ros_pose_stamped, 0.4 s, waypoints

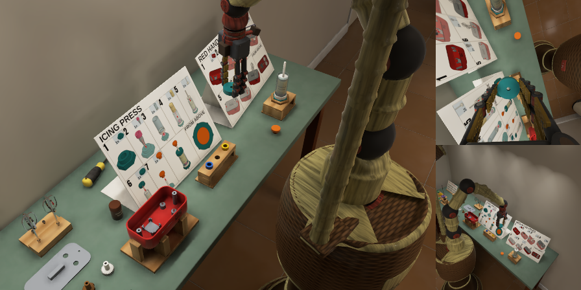R 505 13 1128, 0 2 -100, -100 0 0, 52. Base. Camera -315 750 1960, 54 -45 -71, -63 -77 1
pose: {position: {x: 0.5046, y: 0.0127, z: 1.1285}, orientation: {x: -0.705, y: 0.709, z: 0.006, w: 0.005}}
gripper: {position: 0.0521}
base: {forward: 0.0000, left: 0.0000, turn_left: 0.000}

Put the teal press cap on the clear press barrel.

pose: {position: {x: 0.5187, y: -0.1124, z: 1.1307}, orientation: {x: -0.863, y: 0.506, z: -0.002, w: 0.000}}
gripper: {position: 0.0446}
base: {forward: 0.0001, left: 0.0001, turn_left: 0.000}
